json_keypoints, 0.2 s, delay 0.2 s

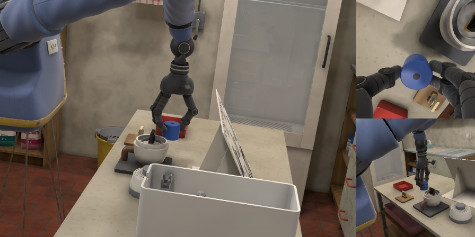R 561 -41 888, -1 -1 -100, -92 -38 1, 46, tips 0 -35 176, 15 33 178, -15 34 178. Camera 624 -1886 1493, -2 95 -30, 99 6 11
{"arm": {"points": [562.3, -39.2, 1007.5, 591.7, -28.4, 887.1, 531.1, -53.3, 888.0], "thumb": [0.0, -34.8, 175.6], "index": [15.2, 32.8, 177.9], "middle": [-15.2, 33.7, 177.5]}}

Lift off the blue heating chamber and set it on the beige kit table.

{"arm": {"points": [564.6, -33.6, 946.2, 588.6, -25.2, 826.2, 540.9, -43.4, 826.2], "thumb": [0.0, -13.8, 169.6], "index": [15.2, 15.9, 172.9], "middle": [-15.2, 16.7, 173.5]}}
